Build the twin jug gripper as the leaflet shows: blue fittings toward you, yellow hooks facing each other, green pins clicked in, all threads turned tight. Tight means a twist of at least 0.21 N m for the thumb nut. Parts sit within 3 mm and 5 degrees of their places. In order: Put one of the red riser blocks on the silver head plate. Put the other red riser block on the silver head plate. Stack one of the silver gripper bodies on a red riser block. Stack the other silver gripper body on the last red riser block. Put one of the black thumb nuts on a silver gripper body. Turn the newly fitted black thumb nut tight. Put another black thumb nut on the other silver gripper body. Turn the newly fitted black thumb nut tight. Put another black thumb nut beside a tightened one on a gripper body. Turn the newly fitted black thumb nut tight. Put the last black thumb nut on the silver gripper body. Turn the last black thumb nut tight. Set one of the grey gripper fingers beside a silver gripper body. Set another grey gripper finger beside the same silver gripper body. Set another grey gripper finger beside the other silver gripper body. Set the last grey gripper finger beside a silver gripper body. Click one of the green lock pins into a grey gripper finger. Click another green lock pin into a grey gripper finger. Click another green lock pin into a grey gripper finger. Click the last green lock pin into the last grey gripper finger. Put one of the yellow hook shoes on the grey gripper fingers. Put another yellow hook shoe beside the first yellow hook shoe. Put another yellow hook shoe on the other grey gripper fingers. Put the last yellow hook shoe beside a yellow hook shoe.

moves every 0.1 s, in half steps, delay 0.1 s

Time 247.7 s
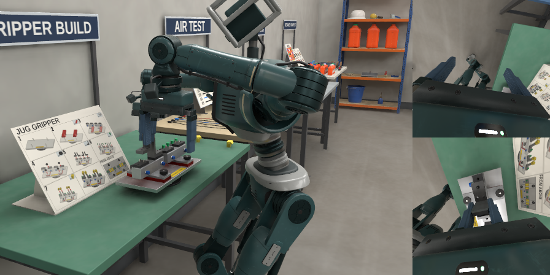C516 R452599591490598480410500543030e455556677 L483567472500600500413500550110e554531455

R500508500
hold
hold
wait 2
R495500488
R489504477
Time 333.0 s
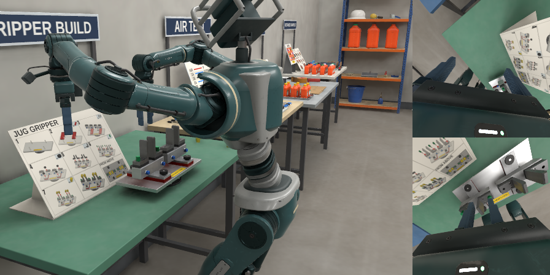C516 R449587612499600501572500570030e497526666 L412567515500600500466500594110e455531456

R512504611500536500500e566502556
R512506609500536500500
R512506609500536500500
R512510611501536498500
R512514611501536498500
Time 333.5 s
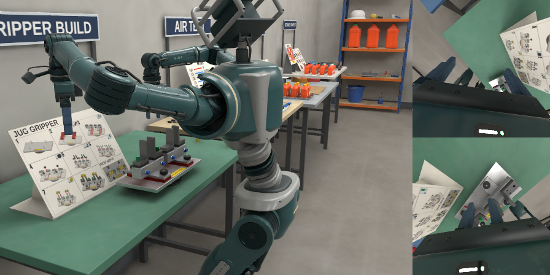C516 R453588642499600501591500542030e515528681 L412567515500600500466500594110e455532456

R512516609500536500500
R512518609500536500500
R512522609501536498500
R511526608501534498500e535514515
R510530606500534500500e530514513
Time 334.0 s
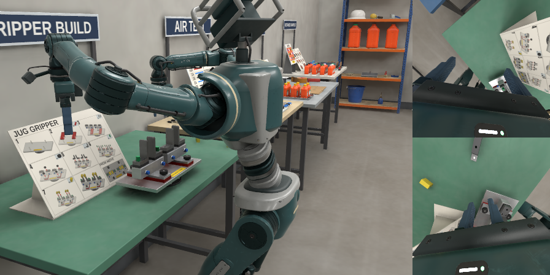C516 R456593671501600500600499510030e528534689 L412567515500600500466500594110e455532456

R510534606502534501500
R511540604502534501500
R510546601500534500500
R510552597500532500500
R509562589500530500500
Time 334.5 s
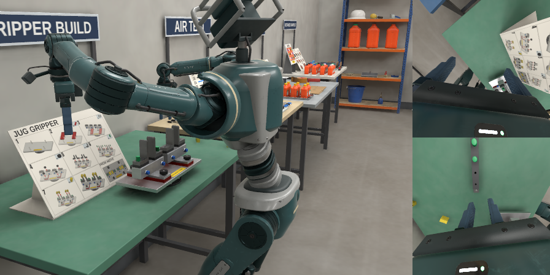C516 R460603699501600500598499479030e534539692 L412567515500600500466500594110e455531456

R509568581502526501500
R506572564502520501500
R502570546502516501500
R500562527500510500500
R500552513
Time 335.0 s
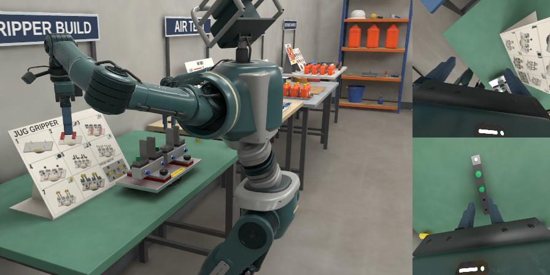C516 R462620716500600500592500461030e531548692 L412567515500600500466500594110e455531456

R500536504502502501500
R501522503
hold
R500502500
hold
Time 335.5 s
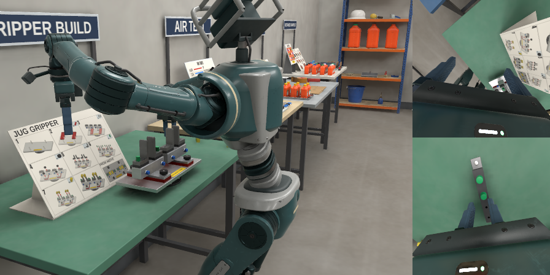C516 R462628718500600500591500458030e529552692 L412567515500600500466500594110e455531456

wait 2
R508508502
R513516504500498500500
R513524504
R507528504
R502526501e492504498
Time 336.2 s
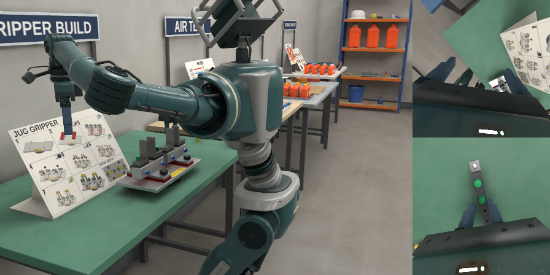C516 R464631718500600500591500459030e531553692 L412567515500600500466500594110e455531456

R500522500
R500514500
R502510501
R500504500
hold
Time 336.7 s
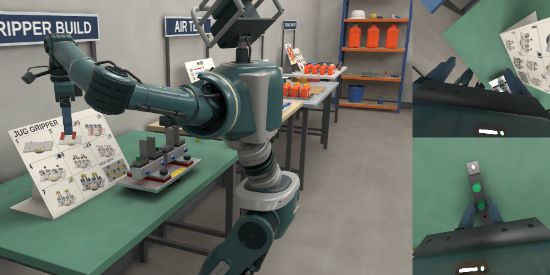C516 R464636718500600500591500459030e529554692 L412567515500600500466500594110e455532456

R498500499500500500470
hold
R500500500
hold
hold
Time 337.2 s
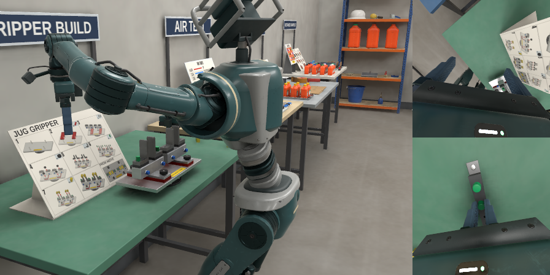C516 R464636718500600500591500459015e529554691 L412567515500600500466500594110e455531456

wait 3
R500482500
R500462500
R502436496500498500500
R503418486498494499500
R508420457498482499500
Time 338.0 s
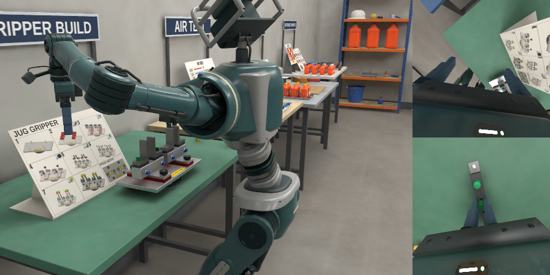C516 R464629718500600501592500460014e531551692 L412567515500600500466500594110e455531456

R513434428500470500500
R518450415500464500500
R518460411498462499500
R518468411498462499500
R518472411498462499500
